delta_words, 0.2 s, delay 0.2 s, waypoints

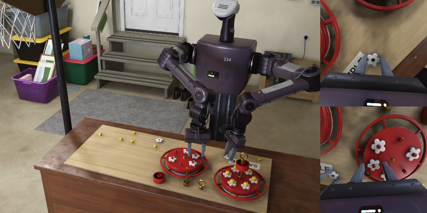R 171 885 1243, 0 100 0, -100 0 1, 48. L 333 931 1294, -20 98 -5, -29 -1 96, 34. Base. Camera 954, 0 46 89, 100 -1 0

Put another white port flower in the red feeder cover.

R left 34 up 27 away 40 ccw 11 L left 9 up 38 near 4 tipaway 0 close 34 B500500500
